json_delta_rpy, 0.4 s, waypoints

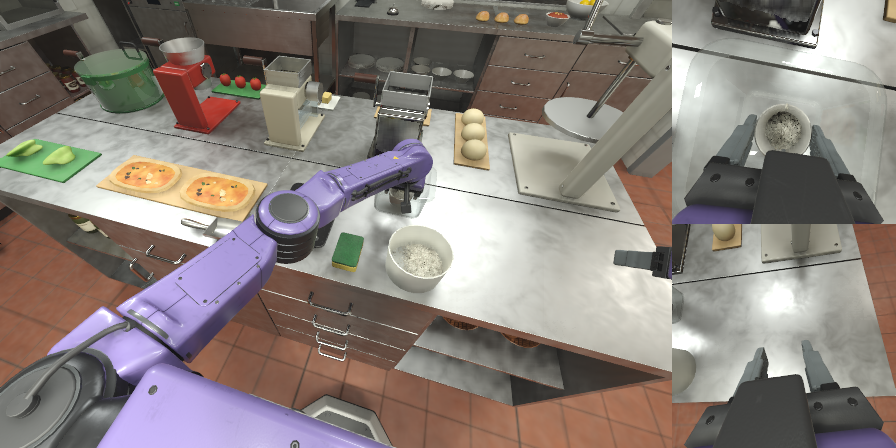R 524 -439 188, 61 5 -79, 9 -100 0, 50. L 731 -2 48, 46 0 -89, -1 -100 0, 75. Camera 123 21 614, 60 18 -78, 28 -96 0

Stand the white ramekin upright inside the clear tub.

{"right": {"position": {"x": -0.8, "y": -0.6, "z": 0.6}, "rotation": {"roll": 0.5, "pitch": 0.0, "yaw": -0.1}}, "left": {"position": {"x": -0.1, "y": -0.3, "z": -4.0}, "rotation": {"roll": -0.1, "pitch": -0.1, "yaw": 0.4}, "grip": 0.69}}
